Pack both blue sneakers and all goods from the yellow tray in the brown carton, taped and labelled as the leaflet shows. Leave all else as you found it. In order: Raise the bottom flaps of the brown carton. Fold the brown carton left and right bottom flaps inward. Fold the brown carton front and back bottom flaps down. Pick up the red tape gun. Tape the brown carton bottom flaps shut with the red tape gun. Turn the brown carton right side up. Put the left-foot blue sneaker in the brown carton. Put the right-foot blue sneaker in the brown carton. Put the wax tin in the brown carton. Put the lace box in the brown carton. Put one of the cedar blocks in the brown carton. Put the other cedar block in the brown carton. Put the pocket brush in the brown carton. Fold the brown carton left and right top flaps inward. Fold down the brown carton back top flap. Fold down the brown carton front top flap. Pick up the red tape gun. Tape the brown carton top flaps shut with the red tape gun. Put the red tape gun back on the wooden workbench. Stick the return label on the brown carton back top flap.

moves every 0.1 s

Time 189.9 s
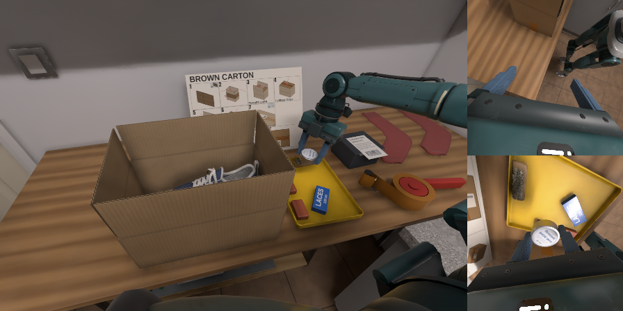C542 R555607368485598487566501425052e604542314 L376562276553582523540500408109e371540196 E477542

R480442475499522501500
R479442475498522500500
R477442475498521500500
R474445475499520500500
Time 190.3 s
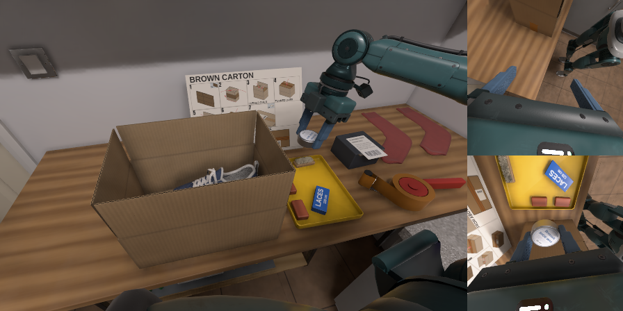C542 R546583357481598493539501408052e610537309 L376562276553582523540500408109e371540196 E477542

R464452476499517501500
R453461478499513501500e485483514
R444474481499508500500
R439484484499504500500
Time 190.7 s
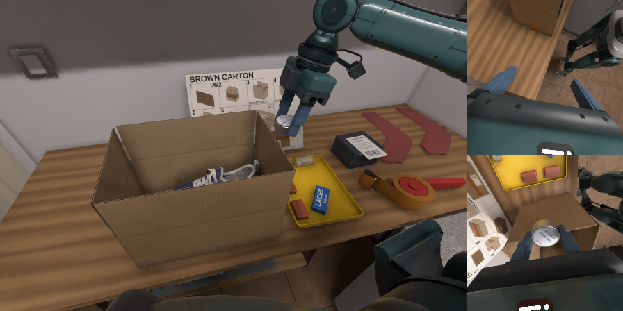C542 R525568348480598496523501403052e604530314 L376562276553582523540500408109e371540196 E477542

R436491485
R435495486e455485527
R435501487e452485524
R436507487
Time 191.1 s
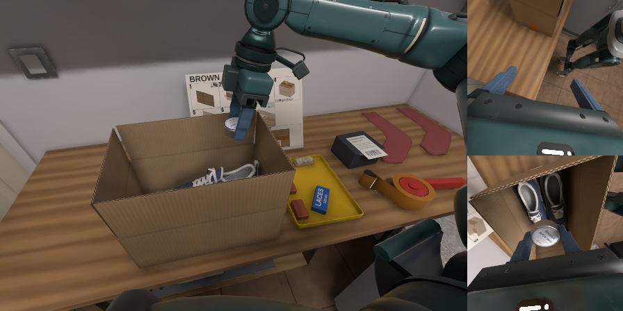C542 R497567342480598496523500403052e584524326 L376562276553582523540500408109e371540196 E477542

R437515489
R438522490500500500500
R440527492e445504512
R443532493e447508508
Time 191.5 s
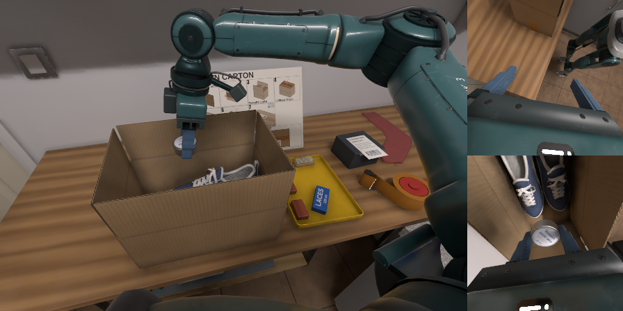C542 R471577337481598495523500403052e561524332 L376562276553582523540500408109e371540196 E477542

R445536495501500501500e448514505
R449541498503500502500e452518502
R459549504508500502500e462521500
R469557511512501503500e472524499
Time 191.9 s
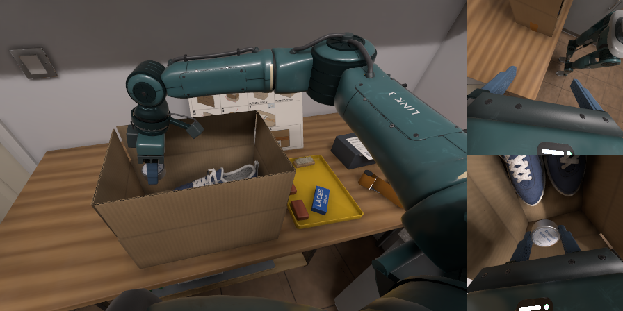C542 R452596337479598502523507403052e540532333 L376563276553582523540500408109e371540196 E477542

R478561516514501504500e479523498
R485562518515500504500
R490554516513499503500
R492545513509500502500
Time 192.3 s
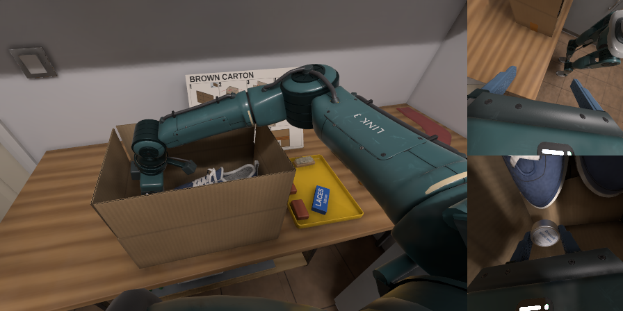C542 R445619342474594520522526406052e532542332 L376562276553582523540500408109e371540196 E477542

R495534509505500501500
R498527507503500500500
R499522506
R499519505
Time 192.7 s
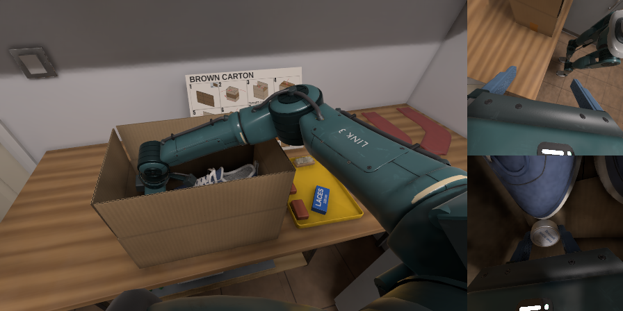C542 R443630345473594523522529407052e528549331 L376562276553582523540500408109e371540196 E477542

R499511503
hold
hold
hold
hold
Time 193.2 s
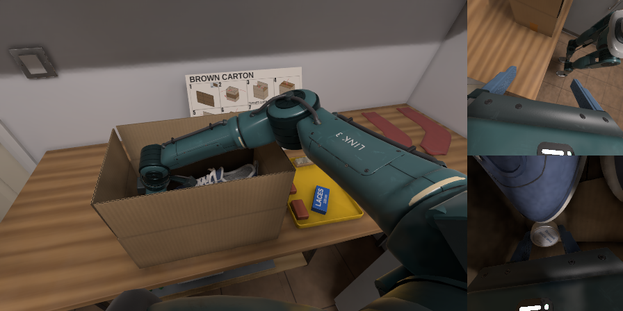C542 R443632345473594523522529407052e527551330 L376562276553582523540500408109e371540196 E477542

R500500500500500500512
hold
hold
hold
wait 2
